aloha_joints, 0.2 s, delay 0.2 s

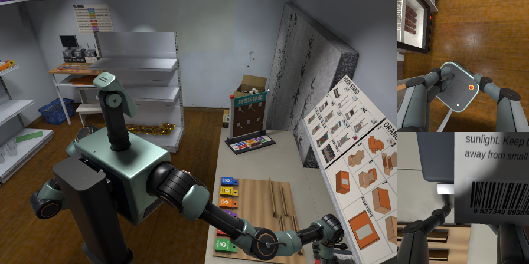R joints 21 50 50 46 -83 114, 431 -656 817, 0 0 -100, -81 -58 0, 44, tips 0 -31 145, 12 30 147, -12 30 146. L joints -55 10 133 0 -99 -142, 53 293 771, -34 14 -93, 82 52 -22, 39, tips 0 29 146, 12 -28 146, -12 -28 147. Torso joints 741. Base. Camera -331 -655 1878, 65 53 -55, 62 -79 -3
[-0.953, 0.176, 2.324, 0.004, -1.724, -2.483, 0.31, 0.000, 0.029, 0.146, 0.012, -0.028, 0.146, -0.012, -0.028, 0.147, 0.366, 0.871, 0.869, 0.801, -1.454, 1.997, 0.35, 0.000, -0.031, 0.145, 0.012, 0.030, 0.147, -0.012, 0.030, 0.146, 0.741, 0.000, 0.000, 0.000]

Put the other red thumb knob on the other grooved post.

[-0.952, 0.173, 2.324, 0.001, -1.726, -2.486, 0.31, 0.000, 0.029, 0.146, 0.012, -0.028, 0.146, -0.012, -0.028, 0.147, 0.377, 0.868, 0.852, 0.793, -1.450, 1.984, 0.31, 0.000, -0.027, 0.145, 0.012, 0.026, 0.147, -0.012, 0.026, 0.146, 0.741, 0.000, 0.000, 0.000]
